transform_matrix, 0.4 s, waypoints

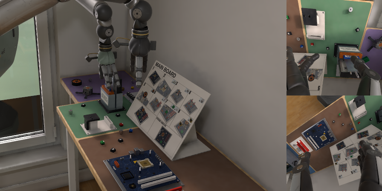R 605 -14 334, 0 0 -100, 0 100 0, 126, tips 0 -75 145, 23 74 147, 0 74 147, -23 74 147. L 460 307 181, 1 1 -100, -42 91 0, 85, tips 0 54 145, 23 -103 129, 0 -48 147, -23 -102 129. Base. Camera 577 -1246 818, 4 91 -42, 100 -2 4
right matrix: -1.000 0.000 0.004 0.605 0.000 1.000 0.004 -0.014 -0.004 0.004 -1.000 0.334; gripper: 0.126; thumb: 0.000 -0.075 0.145; index: 0.023 0.074 0.147; middle: 0.000 0.074 0.147; ring: -0.023 0.074 0.147
left matrix: -0.910 -0.415 0.011 0.460 -0.415 0.910 0.010 0.307 -0.014 0.004 -1.000 0.181; gripper: 0.085; thumb: 0.000 0.054 0.145; index: 0.023 -0.103 0.129; middle: 0.000 -0.048 0.147; ring: -0.023 -0.102 0.129
base: 0.000 0.000 0.000

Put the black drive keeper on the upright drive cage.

left matrix: -0.910 -0.415 -0.001 0.419 -0.415 0.910 0.003 0.204 0.000 0.003 -1.000 0.137; gripper: 0.069; thumb: 0.000 0.048 0.145; middle: 0.000 -0.041 0.147
